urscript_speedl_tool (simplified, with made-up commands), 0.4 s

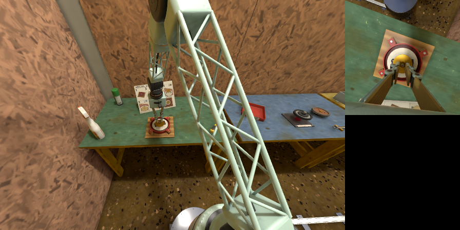R -111 693 680, 0 100 1, -97 0 -23, 21. Camera 794, 0 69 73, 100 0 0

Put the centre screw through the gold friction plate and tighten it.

speedl(in_tool([0.001, 0.000, 0.030, 0.00, 0.02, -0.01]), a=5)
rq_move(224)
